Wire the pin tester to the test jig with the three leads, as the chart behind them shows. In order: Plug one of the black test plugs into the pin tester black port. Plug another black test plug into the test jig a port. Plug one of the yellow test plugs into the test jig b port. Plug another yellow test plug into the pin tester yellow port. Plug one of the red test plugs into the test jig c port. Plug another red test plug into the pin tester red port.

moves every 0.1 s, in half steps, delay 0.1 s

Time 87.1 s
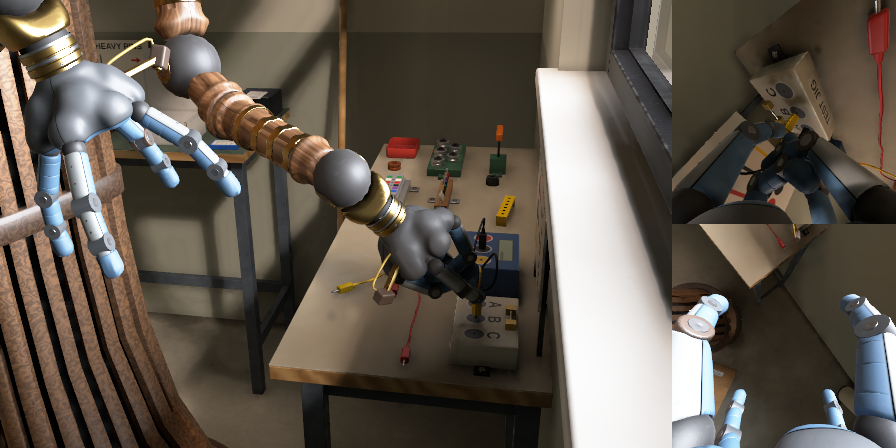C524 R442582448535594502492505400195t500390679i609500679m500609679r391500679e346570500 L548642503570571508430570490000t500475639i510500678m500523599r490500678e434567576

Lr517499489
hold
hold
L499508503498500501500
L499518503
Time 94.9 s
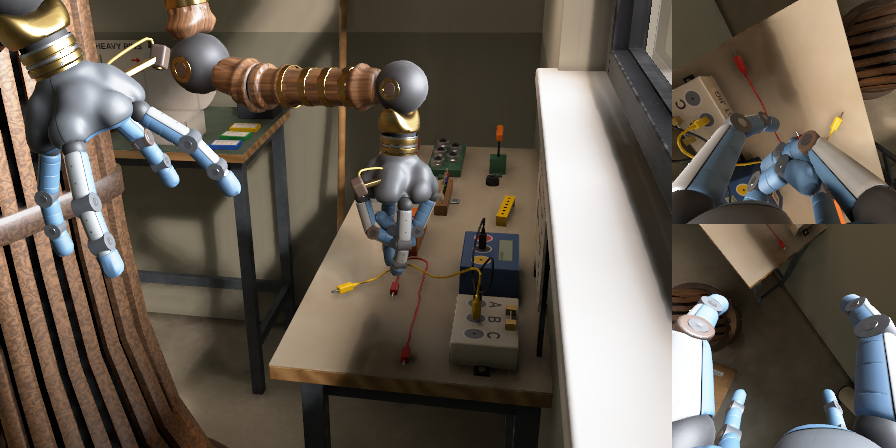C524 R442582448535594502492505400195t500390679i609500679m500609679r391500679e346570500 L519640529490599486402488487000t500475638i523500679m500524597r477500679e436570594

L491500556500500551500
L489502556502496550500
L490504558504490549500
L486506559504482549500
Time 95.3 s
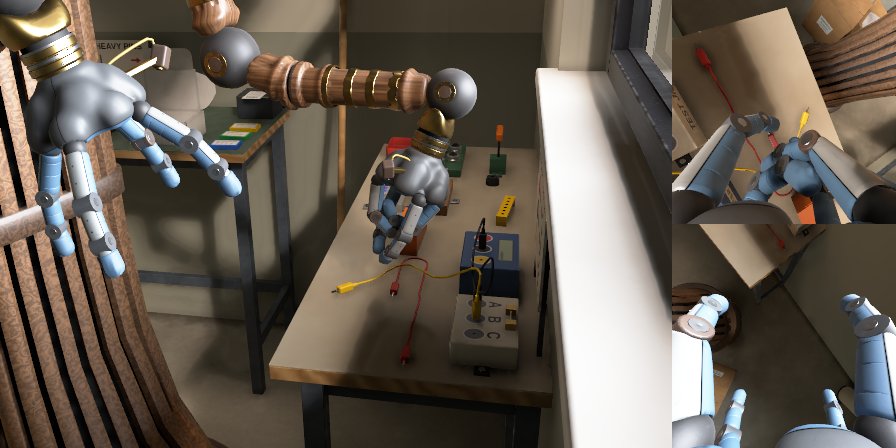C524 R442582448535594502492505400195t500390679i609500679m500609679r391500679e346570500 L516640541456588485413454485000t500475638i523500679m500524597r477500679e450567593

L480514561501468542500
L476528554500460532500
L472542537496460518500
L478544516492468509500
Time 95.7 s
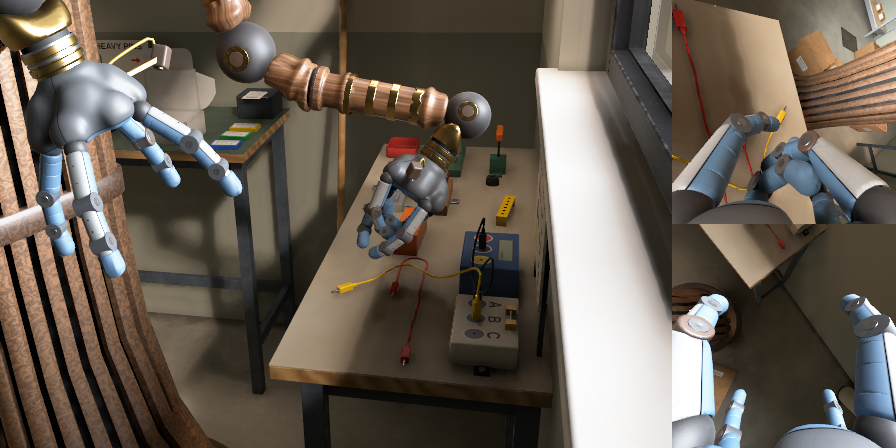C524 R442582448535594502492505400195t500390679i609500679m500609679r391500679e346570500 L511645552438572470435431467000t500475638i523500679m500524597r477500679e457566595

L487528504496484501500
L496508499499496498500
hold
hold
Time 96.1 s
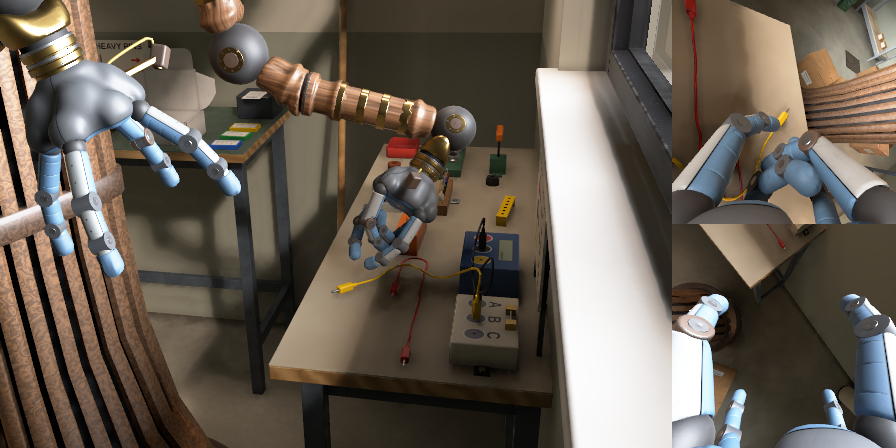C524 R442582448535594502492505400195t500390679i609500679m500609679r391500679e346570500 L509650553440570461441429462000t500475638i523500679m500524596r477500679e453567596

L498500501
L496500501500500500500
L491506499
L477526487502502499500
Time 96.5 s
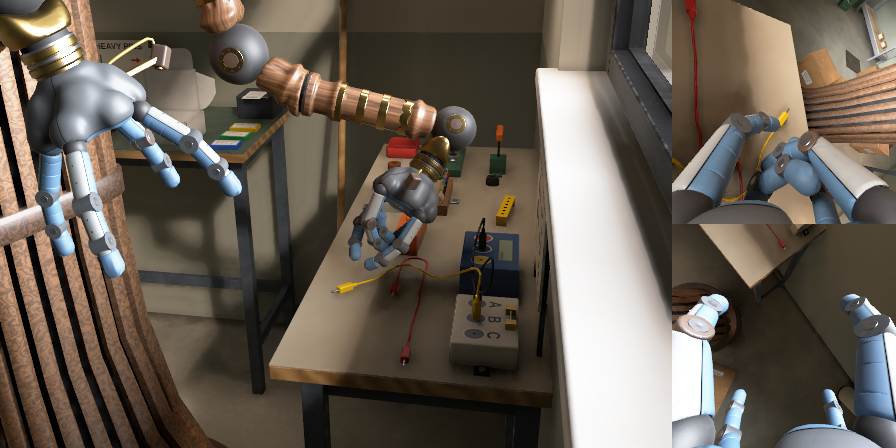C524 R442582448535594502492505400195t500390679i609500679m500609679r391500679e346570500 L508650553440570462441429462000t500475638i523500679m500524597r477500679e453567596

L465544478502504499500
L463542478
L472530486
L485514492499500498500
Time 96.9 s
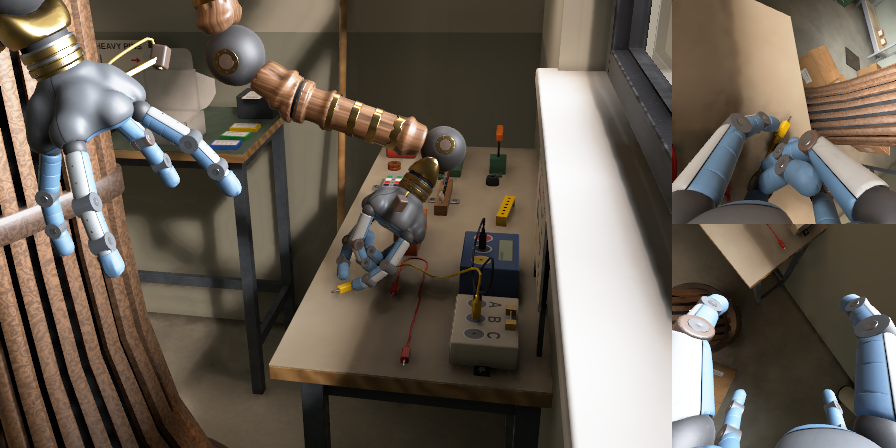C524 R442582448535594502492505400195t500390679i609500679m500609679r391500679e346570500 L502659548439570463440429463000t500474638i523500679m500524596r477500679e452567595

L493504498
hold
hold
Li497500500r503500500
Li492500500r508500500
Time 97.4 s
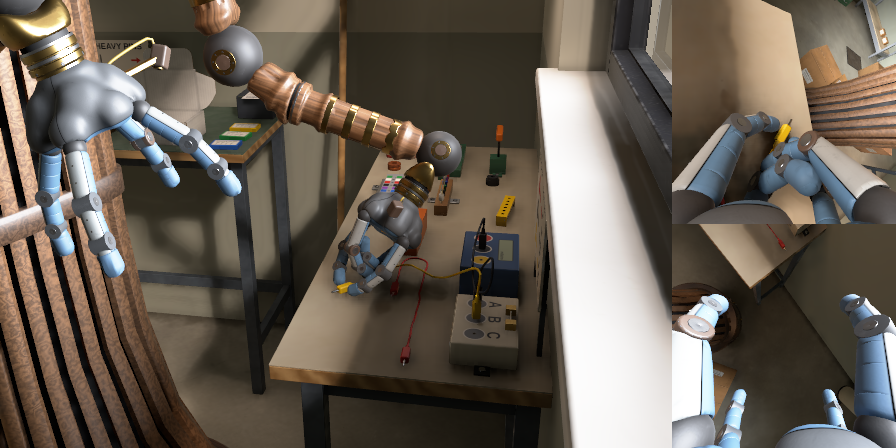C524 R442582448535594502492505400195t500390679i609500679m500609679r391500679e346570500 L501660548440571463440429463000t500475638i523500679m500524597r477500679e451567595

hold
Li490500498r509500498
Li488500496r512500496
Li487500494r512500495
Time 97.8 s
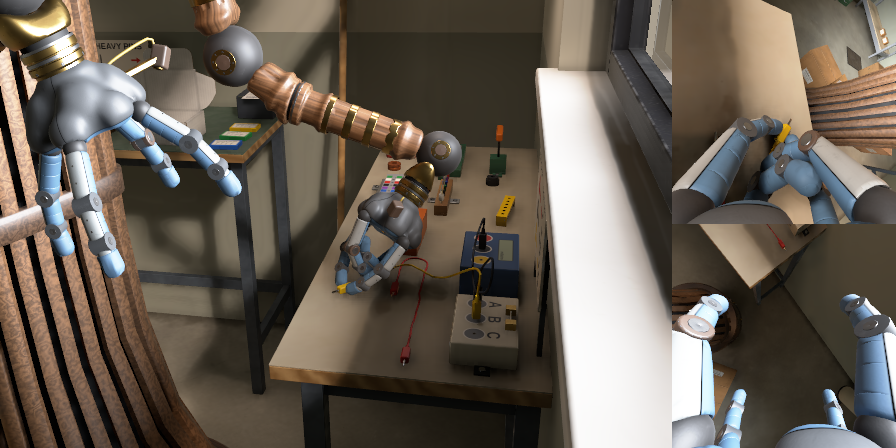C524 R442582448535594502492505400195t500390679i609500679m500609679r391500679e346570500 L501660548440571463440429463000t500474638i515500679m500524596r484500679e451567595

Li487499493r513501494
Lr514501493
hold
hold
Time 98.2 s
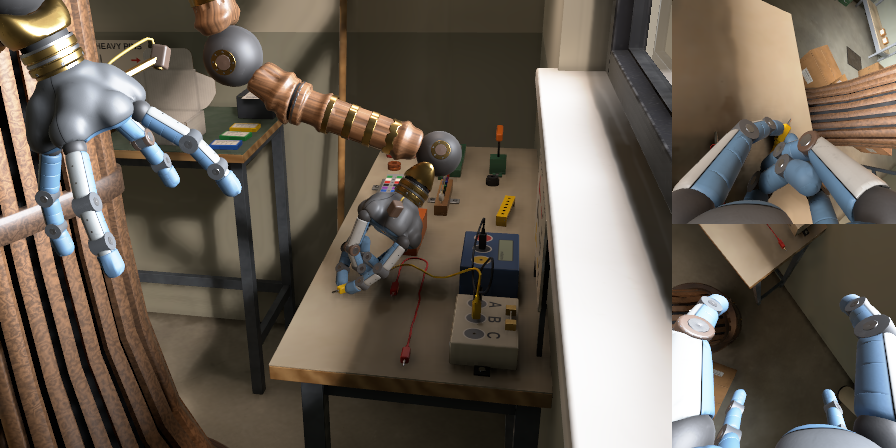C524 R442582448535594502492505400195t500390679i609500679m500609679r391500679e346570500 L501660548440571463440429463000t500475638i514500679m500524597r486500679e451567595

L498508501
L496516501r513500493
L496518501
Lt500491484i488495493
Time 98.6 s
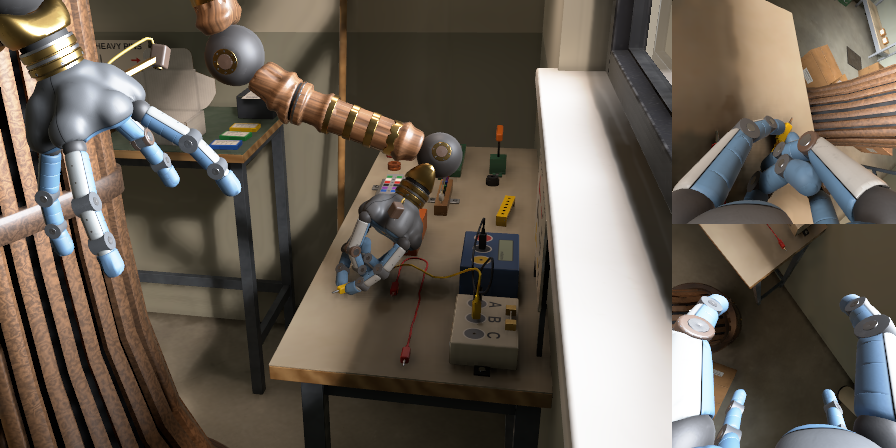C524 R442582448535594502492505400195t500390679i609500679m500609679r391500679e346570500 L501661548440571463440429463000t500475638i514504679m500524597r487504679e452567595

L493504498i488494493
L493488498
L497460499
L506430498501500497500i487499493r513500493
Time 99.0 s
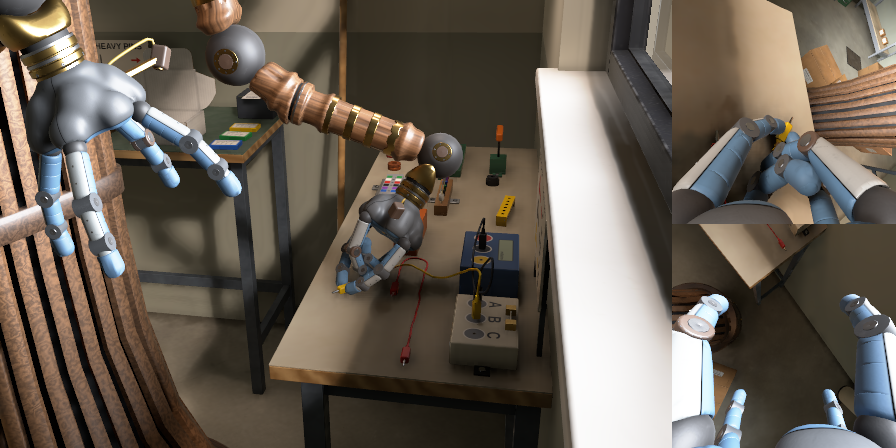C524 R442583448534594502492505400195t500390679i609500679m500609679r391500679e346570500 L501660548439571463440429463000t500474638i514502679m500524597r487502679e451567595

L509416497504504486500i487502493r513503493
L508414497508506474500
L508414497510508467500
L508414497513510462500
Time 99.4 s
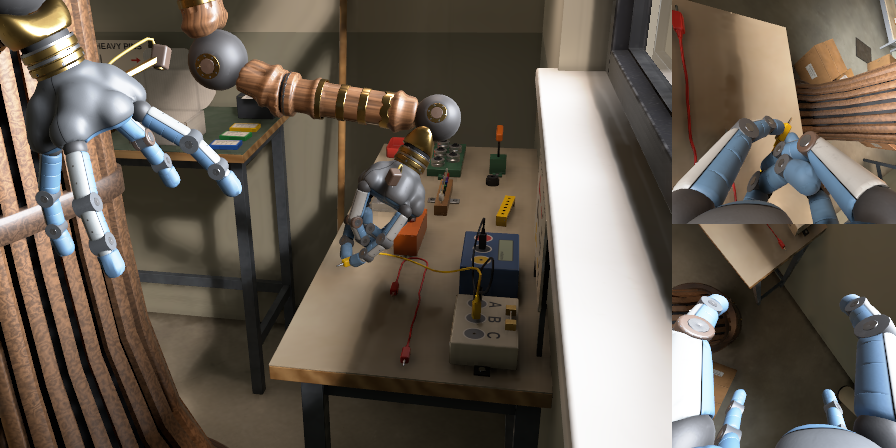C524 R442582448534594502492505400195t500390679i609500679m500609679r391500679e346570500 L504644548447578467432438462000t500475638i514502679m500524597r487502679e441569597

L509416495514510460500
L513420494513510458500
L520428496513510458500
L528436495515510457500
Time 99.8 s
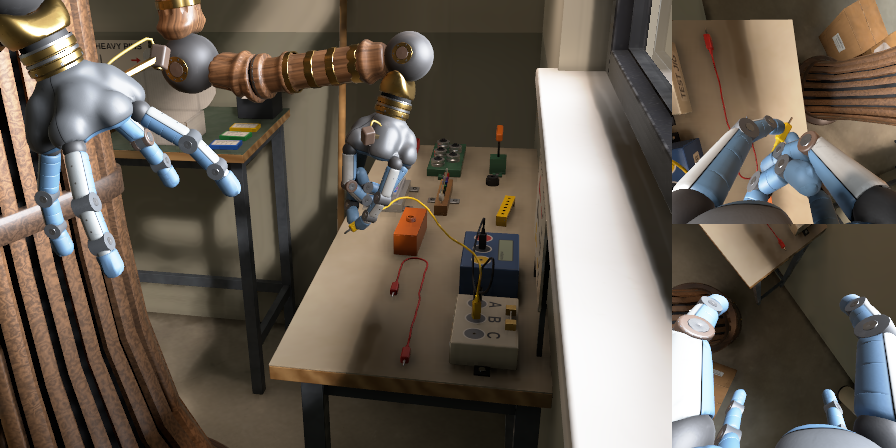C524 R442582448535594502492505400195t500390679i609500679m500609679r391500679e346570500 L507627547472594479414466462000t500474638i514503679m500524597r487503679e429570598

L538446494515510457500
L547460491515510457500
L556470490515510457500
L560480491515510455500
